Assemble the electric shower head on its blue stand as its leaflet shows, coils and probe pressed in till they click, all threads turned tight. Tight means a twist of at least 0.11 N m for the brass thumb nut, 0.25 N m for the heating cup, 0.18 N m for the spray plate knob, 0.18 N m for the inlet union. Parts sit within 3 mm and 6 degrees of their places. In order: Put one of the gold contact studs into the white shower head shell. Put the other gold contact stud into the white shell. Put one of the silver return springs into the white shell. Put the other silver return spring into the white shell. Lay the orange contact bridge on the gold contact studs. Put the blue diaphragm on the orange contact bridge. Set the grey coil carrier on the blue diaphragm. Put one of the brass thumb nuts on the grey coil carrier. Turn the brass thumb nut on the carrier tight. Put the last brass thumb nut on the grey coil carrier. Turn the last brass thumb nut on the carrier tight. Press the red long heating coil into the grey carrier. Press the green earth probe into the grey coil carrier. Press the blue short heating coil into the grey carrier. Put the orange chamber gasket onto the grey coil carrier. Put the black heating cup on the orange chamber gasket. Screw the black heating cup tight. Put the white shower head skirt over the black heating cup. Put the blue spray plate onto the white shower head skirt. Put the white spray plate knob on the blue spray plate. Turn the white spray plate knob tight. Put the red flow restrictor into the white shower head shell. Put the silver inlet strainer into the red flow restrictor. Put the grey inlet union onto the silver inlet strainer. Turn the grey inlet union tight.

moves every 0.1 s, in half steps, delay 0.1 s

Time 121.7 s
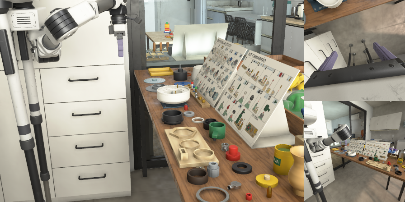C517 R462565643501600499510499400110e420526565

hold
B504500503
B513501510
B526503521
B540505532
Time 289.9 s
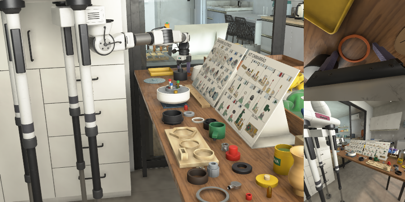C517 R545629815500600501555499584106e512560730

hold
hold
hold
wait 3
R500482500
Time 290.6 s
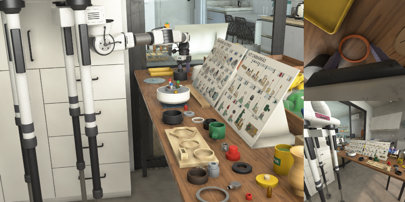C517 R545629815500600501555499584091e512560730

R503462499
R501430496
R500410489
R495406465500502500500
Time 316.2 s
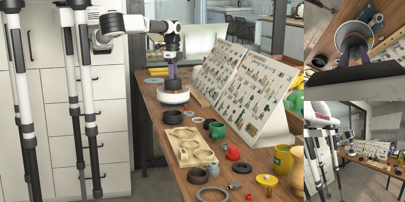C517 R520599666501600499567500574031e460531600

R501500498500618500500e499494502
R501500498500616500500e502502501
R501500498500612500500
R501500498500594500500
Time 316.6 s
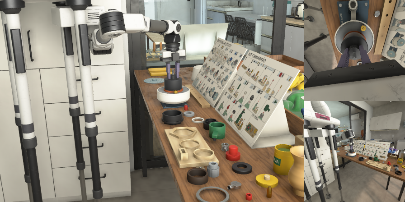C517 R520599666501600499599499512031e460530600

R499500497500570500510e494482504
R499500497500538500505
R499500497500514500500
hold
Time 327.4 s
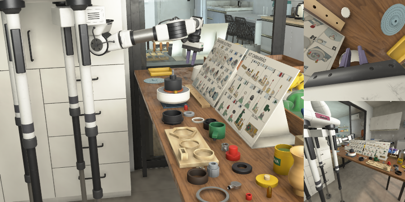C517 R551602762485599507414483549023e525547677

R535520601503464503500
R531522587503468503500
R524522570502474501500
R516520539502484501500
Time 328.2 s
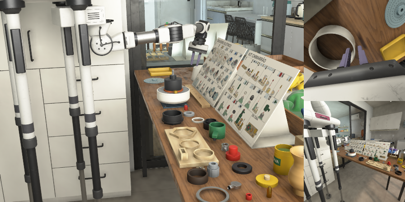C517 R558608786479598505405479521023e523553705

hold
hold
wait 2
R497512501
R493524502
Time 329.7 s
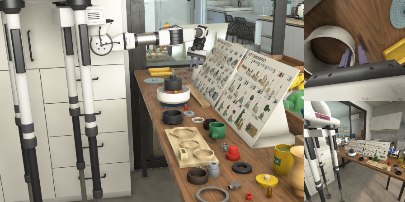C517 R556616786480598505405479522023e524557705

hold
hold
hold
hold
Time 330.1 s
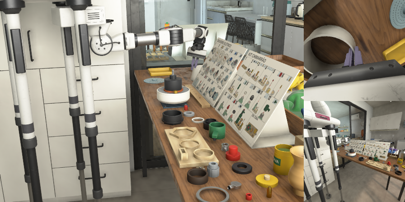C517 R556616786480598504404479521005e524557705

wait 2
R500482500
R500462500
R502430501
R502406501
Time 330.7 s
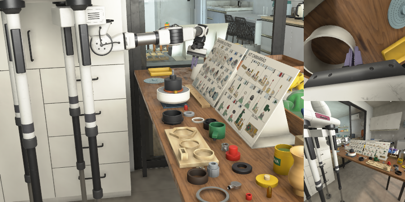C517 R556611786479598505404479521004e523553705

R502390501
R500386500
R502386501
R502386501
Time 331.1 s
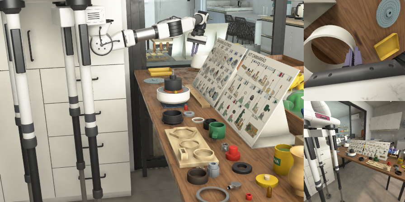C517 R556589786480598505404479521004e521542707

R500386500
R497388497
R479400482
R459418465
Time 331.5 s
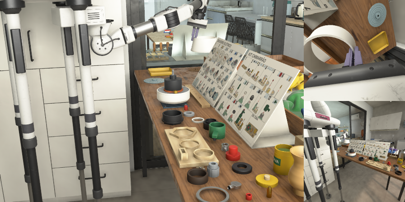C517 R554564785479598505404479520004e518532710

R437448442
R422474431
R414492424
R415496422
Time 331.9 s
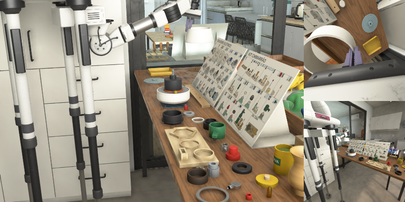C517 R543557774480598505404480521004e520527689

R419498417
R425498412
R431500406
R439500402
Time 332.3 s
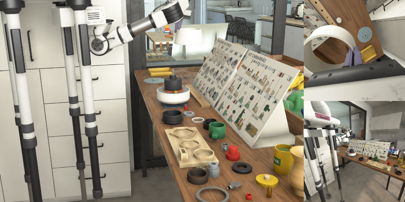C517 R527557757481598504404480521004e518525667

R449500398
R455500393
R459500393
R462500391
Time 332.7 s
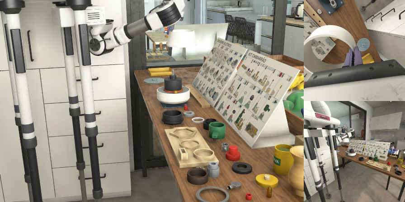C517 R517557736481598504404480521004e512527645

R464500390
R467502387e435512401
R472502386e422502403
R475502388498502499500e416504407
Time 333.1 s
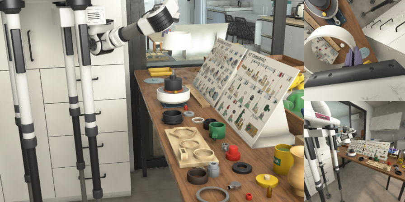C517 R511558714480598504404480521004e499529625

R478502387e403498413
R481504385e388490419
R482504386e385492428
R484508388e386496439
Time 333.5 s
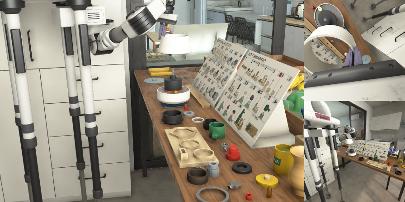C517 R507558691480598503404480522004e479529608

R486528400e392502450
R487554415e399498463
R491582446e433516473
R495600477e471536479
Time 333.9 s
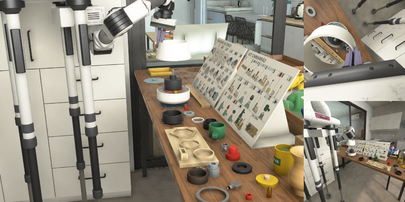C517 R504566671480598503405480522004e459530600

R499610497e498552482
R500610500e503550486
R497596501
R497578501
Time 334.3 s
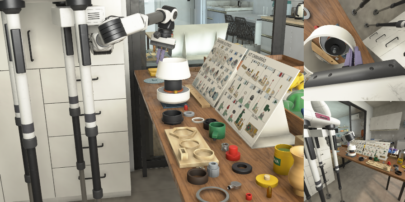C517 R504588670479598503405479522004e460540597

R499550502
R502528501
R500510500
hold
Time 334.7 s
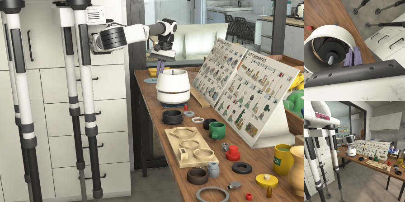C517 R504598670480598503405480522004e460544596

hold
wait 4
R500502500
R500506500499498497500
R500508500
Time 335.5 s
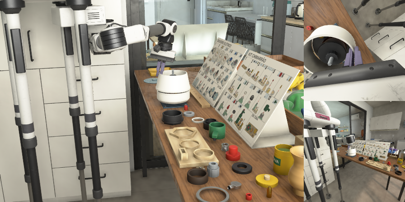C517 R504598670480598503405480522004e460544596

R500508500
R500510500
R500510500
R501506498
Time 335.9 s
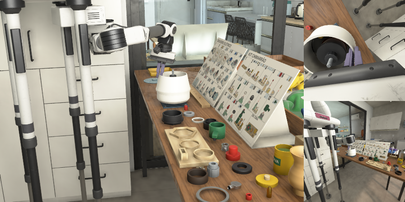C517 R504600670481598502404481521004e460545596

R503502499
hold
R500500500
hold
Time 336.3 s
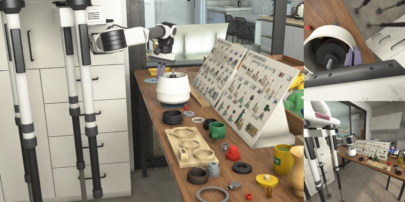C517 R504601670481598502404481521004e460545596

R500500500500500500511
R500500500
hold
hold
hold
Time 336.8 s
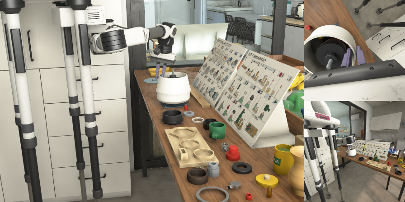C517 R504601670481598502404481521015e460545596

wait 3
R504482499
R508464501
R508450513
R506452532501500498531
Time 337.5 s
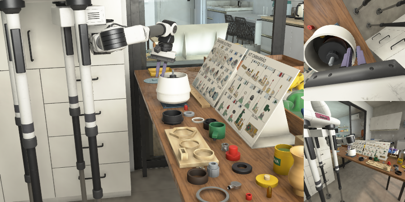C517 R505596670481598502404481521015e461542597

R505472565499500497500
R503498594499500496500
R500516610499500496500
R495524611500500494500
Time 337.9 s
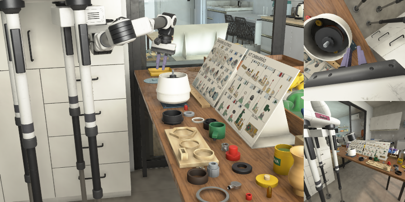C517 R506592685484599502404484521032e476536604

R491528611500500494500
R489532611500500494500
R490532609499502496500
R490534609499502496500
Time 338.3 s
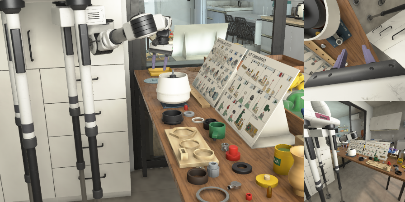C517 R504598707488599501403488521046e496533620

R492534609500500494500
R492534609500500494500
R492532609500500494500
R494534610500500494500
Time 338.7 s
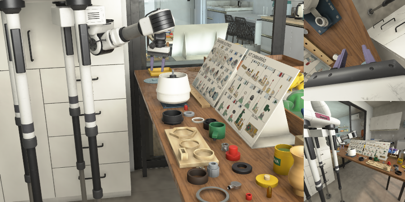C517 R502605729491600500403492522046e513531643

R496534609500500494500
R496536609500500494500
R494536608500500494500
R494536608500500494500
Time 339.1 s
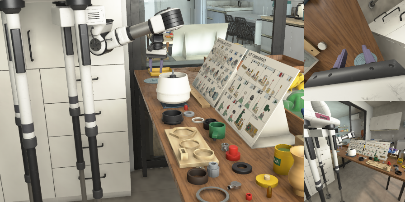C517 R500611752495600500403496522046e522534668

R496536609500500494500
R497538605500500494500
R496538592
R497534571501500496500
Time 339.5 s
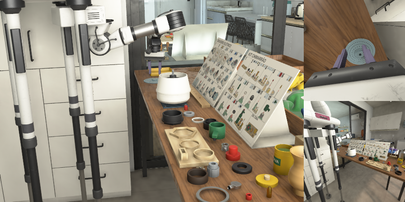C517 R499619773499600499402499522046e524538692

R500528542501500496500
R502520520
hold
R499504502
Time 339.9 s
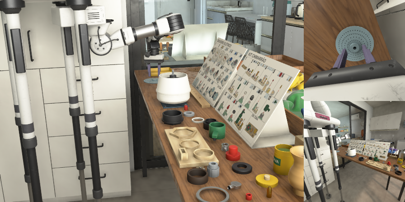C517 R498624781501600499402501522046e523541698

R500500500
hold
hold
R500500500
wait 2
R499514502
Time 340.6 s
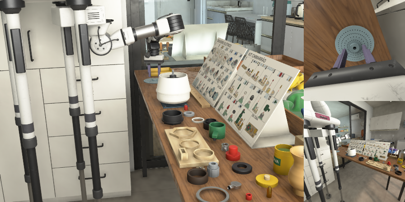C517 R498624781501600500402501522046e523541698

R499526504
R499528502
R500520500
R500510500
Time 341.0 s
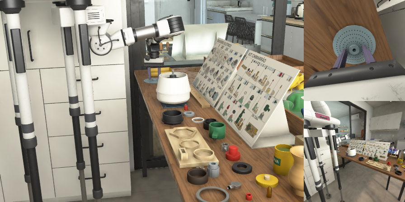C517 R498628782501600500402501522046e524544699

hold
hold
R498500499500500500475
hold
R500500500
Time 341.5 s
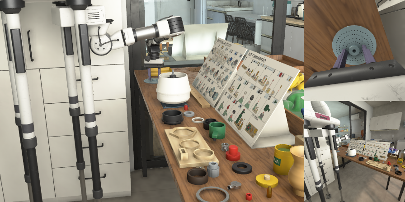C517 R498629782501600500402501522046e524544699

hold
hold
hold
hold
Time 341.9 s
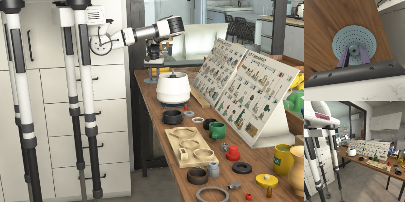C517 R498629782501600500402501522031e524544699

hold
R501484496
R502466488
R507454460
R514452431
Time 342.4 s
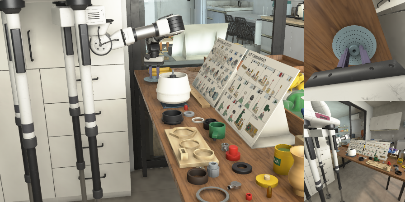C517 R499624779501600500402501522031e524540695

R517452408
R518454398
R518456394
R518456394
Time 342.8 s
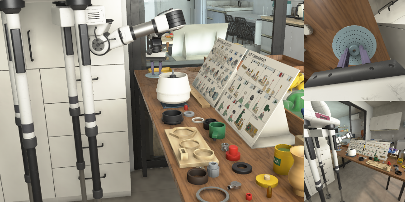C517 R503614759501600500402501522031e522533673

R517458396e474496379
R519458397e470514373
R522458395e460514378
R520456395e446496382
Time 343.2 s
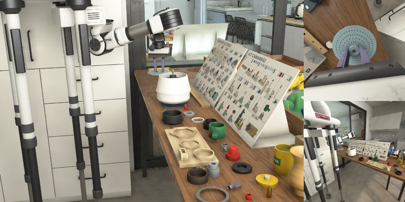C517 R507606737501600500402501522031e516533648

R518456394e435490388
R519458397500500500500e425490392
R522458395e419496398
R520458395
